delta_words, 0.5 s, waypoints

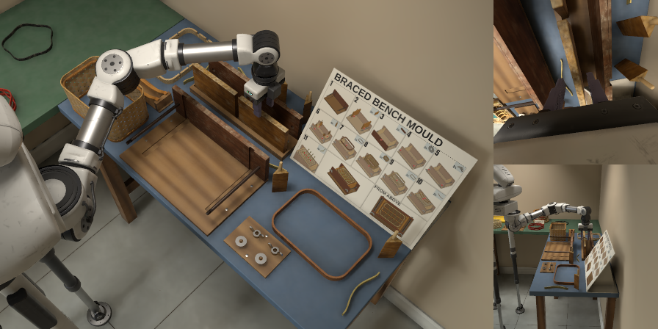R 41 1115 908, 0 100 0, 69 0 73, 40. Base. Camera 1264, 0 84 54, 100 1 0

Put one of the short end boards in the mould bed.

R left 1 down 54 away 1 tipaway 1 B500500500
